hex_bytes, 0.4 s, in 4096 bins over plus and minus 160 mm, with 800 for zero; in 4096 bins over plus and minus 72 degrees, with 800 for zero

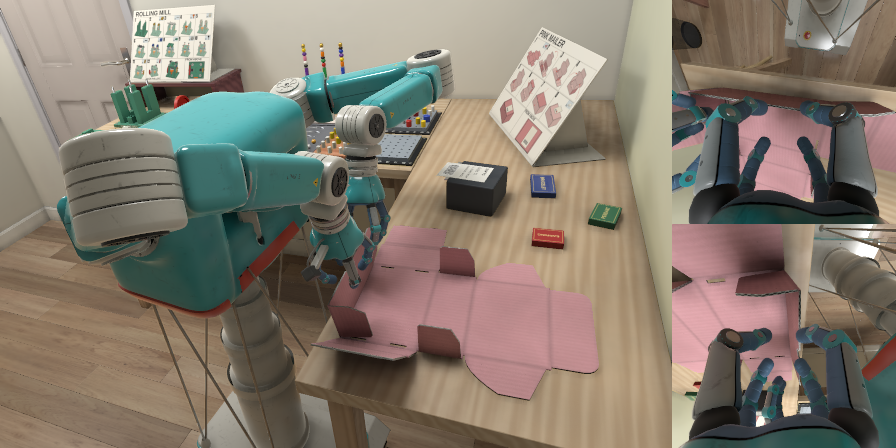R -39 500 656, 10 96 25, -35 -20 91, 40, tips 0 -27 123, 27 0 123, 0 27 123, -26 0 123. L -10 510 762, -9 96 -26, -46 19 87, 51, tips 0 32 123, 32 0 123, 0 -32 123, -32 0 123. Base. Camera 609, -6 52 85, 99 11 0

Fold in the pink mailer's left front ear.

7DB8AE87E80D806789AE68008008008008008008008008008008008007FF7FB80080080080098A800800800800800800800800800800800800800800800
